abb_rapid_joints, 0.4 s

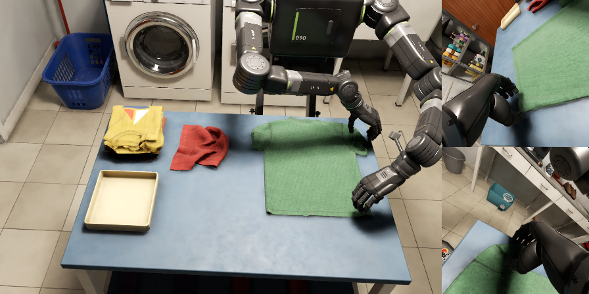R joints 86 3 -103 102 66 -44 24, 310 181 43, -1 0 -100, 11 99 0, 44, tips 15 18 124, 21 76 125, 4 76 125, -12 77 122, -28 78 110. L joints 71 28 -65 59 94 -64 -57, 616 138 50, 10 0 -99, -26 97 -2, 43, tips 15 -18 124, 21 -76 125, 4 -76 125, -12 -76 122, -28 -78 109. Torso joints 286. Base. Camera 1345 -282 1034, -69 -1 -73, -4 100 2
T_ROB_R: MoveAbsJ [85.7,2.9,-102.7,101.9,66.2,-43.9,24.0], vmax, fine, tool0;
T_ROB_R: g_MoveTo 43.6;
T_ROB_R: Set_thumb [14.9,17.6,123.8];
T_ROB_R: Set_index [21.1,76.0,125.2];
T_ROB_R: Set_middle [3.7,76.3,124.7];
T_ROB_R: Set_ring [-12.4,76.6,121.9];
T_ROB_R: Set_little [-27.8,78.5,109.6];
T_ROB_L: MoveAbsJ [70.9,27.8,-65.0,59.1,93.6,-63.6,-56.6], vmax, fine, tool0;
T_ROB_L: g_MoveTo 43.1;
T_ROB_L: Set_thumb [14.7,-17.9,124.4];
T_ROB_L: Set_index [20.8,-76.0,125.1];
T_ROB_L: Set_middle [3.9,-75.9,125.1];
T_ROB_L: Set_ring [-12.5,-76.4,121.5];
T_ROB_L: Set_little [-27.9,-78.4,109.1];
Set_torso [285.9];
Set_base [0.0,0.0,0.0];

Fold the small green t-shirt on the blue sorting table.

T_ROB_R: MoveAbsJ [82.8,2.8,-104.4,100.9,62.6,-42.6,24.6], vmax, fine, tool0;
T_ROB_R: Set_thumb [14.7,17.6,123.8];
T_ROB_R: Set_index [21.1,75.8,125.2];
T_ROB_R: Set_middle [3.7,76.4,124.7];
T_ROB_R: Set_ring [-12.4,76.4,121.9];
T_ROB_R: Set_little [-27.7,78.7,109.5];
T_ROB_L: MoveAbsJ [68.4,25.7,-64.7,55.1,93.1,-61.4,-60.1], vmax, fine, tool0;
T_ROB_L: g_MoveTo 43.2;
T_ROB_L: Set_thumb [14.8,-18.0,124.4];
T_ROB_L: Set_index [20.7,-75.9,125.1];
T_ROB_L: Set_middle [3.9,-75.6,125.1];
T_ROB_L: Set_ring [-12.4,-76.1,121.5];
T_ROB_L: Set_little [-27.8,-78.5,109.0];
Set_base [-0.2,-0.1,0.0];
